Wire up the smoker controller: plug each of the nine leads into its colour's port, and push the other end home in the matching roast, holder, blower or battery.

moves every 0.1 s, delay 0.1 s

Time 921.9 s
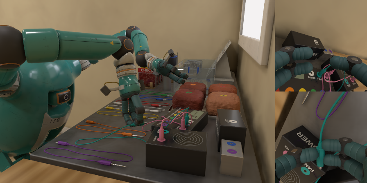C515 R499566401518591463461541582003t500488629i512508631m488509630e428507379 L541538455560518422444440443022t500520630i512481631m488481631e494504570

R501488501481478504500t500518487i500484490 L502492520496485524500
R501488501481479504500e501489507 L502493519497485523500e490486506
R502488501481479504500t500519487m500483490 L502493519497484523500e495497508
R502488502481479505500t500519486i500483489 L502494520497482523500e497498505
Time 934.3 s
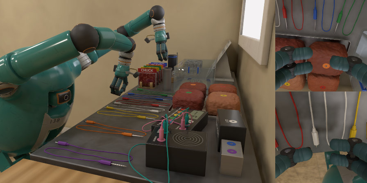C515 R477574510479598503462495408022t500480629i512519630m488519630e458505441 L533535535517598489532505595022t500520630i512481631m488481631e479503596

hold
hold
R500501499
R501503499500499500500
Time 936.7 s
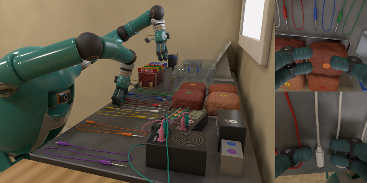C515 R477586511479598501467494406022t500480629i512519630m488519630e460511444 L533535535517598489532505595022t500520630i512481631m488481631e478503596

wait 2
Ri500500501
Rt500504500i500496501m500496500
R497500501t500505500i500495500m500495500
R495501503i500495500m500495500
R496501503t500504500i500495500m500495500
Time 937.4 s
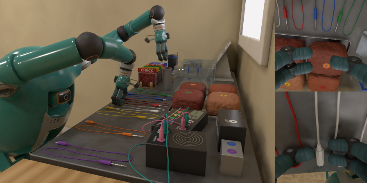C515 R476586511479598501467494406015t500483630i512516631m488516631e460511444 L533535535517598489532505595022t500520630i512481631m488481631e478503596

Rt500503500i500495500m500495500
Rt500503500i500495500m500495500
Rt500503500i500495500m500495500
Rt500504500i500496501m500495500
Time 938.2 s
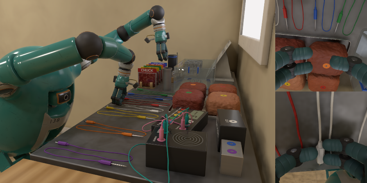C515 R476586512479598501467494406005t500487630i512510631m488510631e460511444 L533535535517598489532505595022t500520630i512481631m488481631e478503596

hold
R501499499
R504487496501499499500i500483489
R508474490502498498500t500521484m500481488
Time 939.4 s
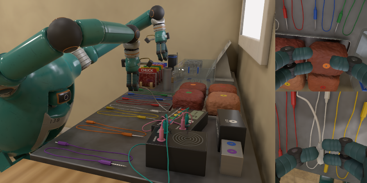C515 R499560484509597523483524404004t500488630i512509631m488510631e451502412 L533535535517598489532505595022t500520630i512481631m488481631e478503597

R529484462505497479500e478503461
R529486462504499478500e478504465
R529487462503500477500
R529489462501500477500
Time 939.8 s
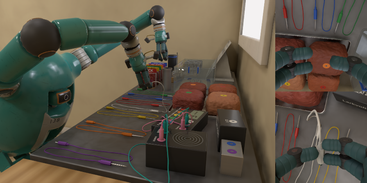C515 R512552467538587531496535406004t500488630i512509631m488510631e441503395 L533535535517598489532505595022t500520630i512481631m488481631e478503597

R528490462499501477500
R529491462497502477500
R529492463496503477500
R530493462495504478500
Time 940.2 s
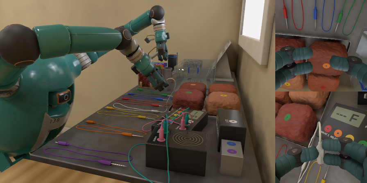C515 R526548450566569528507532406004t500488630i512509631m488510631e433507383 L533535535517598489532505595022t500520630i512481631m488481631e478503597

R531494461493505479500e494509491
R533495461492506480500e497511493
R533497461491506481500e502516495
R535499459490507482500
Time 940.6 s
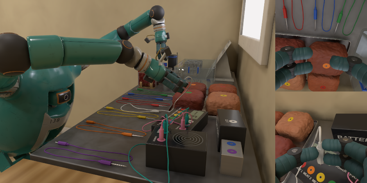C515 R541545433586547517509519402004t500488630i512509631m488510631e430511379 L533535535517598489532505595022t500520630i512481631m488481631e478503596

R537500458490507484500
R538503458490507486500
R538507460491507488500
R536512465492506491500e519524511
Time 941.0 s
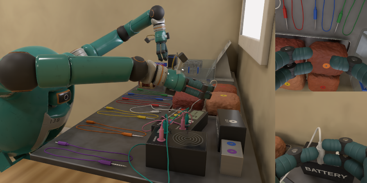C515 R555545416595530504503505400004t500488630i512509631m488510631e434521378 L533535535517598489532505595022t500520630i512481631m488481631e478503597

R531515475494505494500e518521513
R523516485496504496500e515519512
R513511493
hold
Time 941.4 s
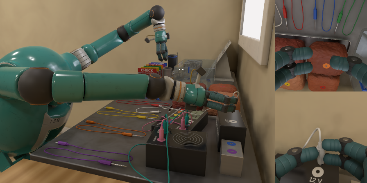C515 R570552405598520494495495400004t500488630i512509631m488510631e441531383 L534535535517598489532505595022t500520630i512481631m488481631e479503596

R500499501500500499500
hold
R500500500
R500501500
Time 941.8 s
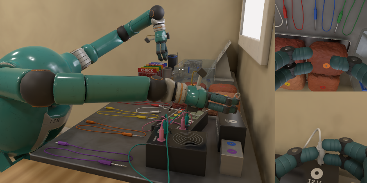C515 R570552405598519494495495400004t500488630i512509631m488510631e442532384 L533535535517598489532505595022t500520630i512481631m488481631e478503596

R501504502501500501500
R502508504
R503509504501500502500
R502509503501500502500
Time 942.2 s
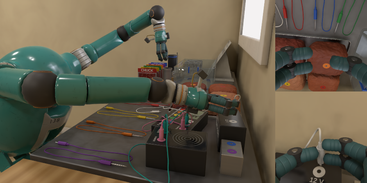C515 R571554406598521495495496400004t500488630i512509631m488510631e443533385 L533535535517598489532505595022t500520630i512481631m488481631e478503596

R501507502501500501500
R500507501
R500506500
R500506500
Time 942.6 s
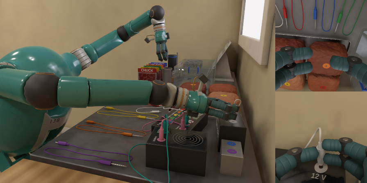C515 R571558406597522495495497400004t500488630i512509631m488510631e444534385 L533535535517598489532505595022t500520630i512481631m488481631e478503596

R501505500
R501505500
R500505500
hold
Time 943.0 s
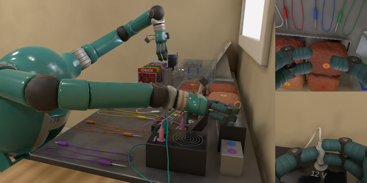C515 R571559406597522495495497400004t500488630i512508631m488510631e444536386 L533535535517598489532505595022t500520630i512481631m488481631e479503596

hold
R500507500500500501500
R499510500
R499513500500500502500
R499516499
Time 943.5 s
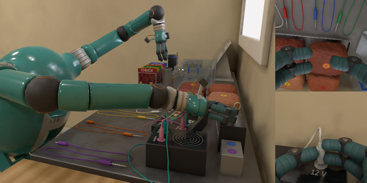C515 R571560406597522495495497400004t500488630i512508631m488510632e444537386 L533535535517598489532505595022t500520630i512481631m488481631e479503596

R499518499500500503500
R499520499
hold
R499516499
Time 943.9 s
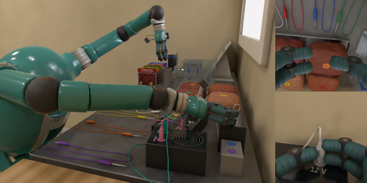C515 R571561406597523495495497400004t500488630i512508631m488510631e444537386 L533535535517598489532505595022t500520630i512481631m488481631e479503596

R500509500500500501500
R500502500500500500500
R500500499500500499500
hold
hold
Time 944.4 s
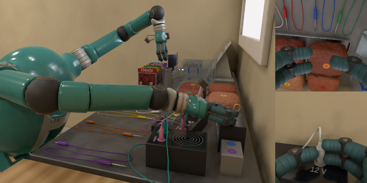C515 R571561406597523495495497400004t500488630i512508631m488510631e444538385 L533535535517598489532505595022t500520630i512481631m488481631e479503596

Rt500519486i500485490m500482489
Rt500516489i500487492m500485491
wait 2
R501500499
hold
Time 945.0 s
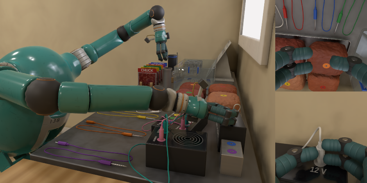C515 R571561406597522495495497400004t500488630i512508631m488510632e444538385 L533535535517598489532505595022t500520630i512481631m488481631e478503596

hold
Rt500517488m500484491
Rt500511492i500492494m500490494
Rt500500497i500503497m500501497
Rt500492500i500510499m500508499
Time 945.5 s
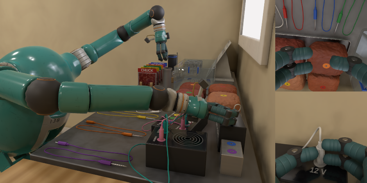C515 R571561406597522495495497400004t500488630i512508631m488510631e444538386 L533535535517598489532505595022t500520630i512481631m488481631e478503596

Rt500492500i500511500m500510500
Rt500491501i500510501m500510501
Rt500496500i500504501m500505501
Rt500499500m500501500
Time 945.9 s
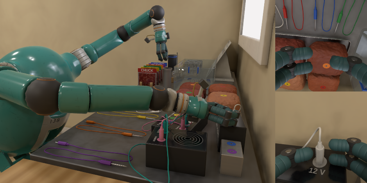C515 R571561406597522495495497400020t500481630i512518630m488518631e444538386 L533535535517598489532505595022t500520630i512481631m488481631e479503596

R498499501 L499501498
R491493501t500501500 L495507486
R484485501 L491514472
R477476501 L487522461501500501500
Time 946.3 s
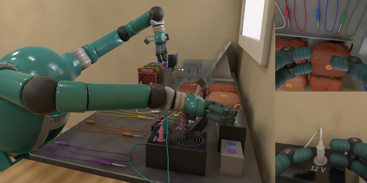C515 R568559406597522495495497400022t500480630i512519631m488519631e443537384 L532537531517598489532505595022t500520630i512481631m488481631e479503596

R473470501 L484530454501500503500
R472471499500500501500e479475485 L483535450501500504500e517497471
R471475496500501502500e477475485 L483538449501500504500e518498466
R464476488501502504500e470474483 L483540449501501505500e519502462
